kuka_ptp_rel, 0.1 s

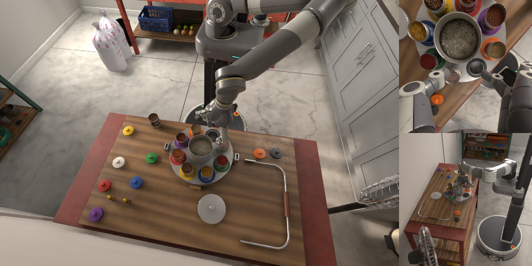R joints -78 69 -77 128 61 70 75, 480 84 164, 9 -10 -99, -77 -64 -1, 67, tips 0 -46 175, 30 116 164, 0 44 178, -30 117 163. Torso joints 887. Base. Camera 872 148 834, -47 -16 -87, -29 96 -2

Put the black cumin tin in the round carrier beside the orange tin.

PTP_REL {A1 1.78, A2 -0.92, A3 -0.34, A4 1.80, A5 1.14, A6 -1.51, A7 -4.07}
GRIP(68.6)
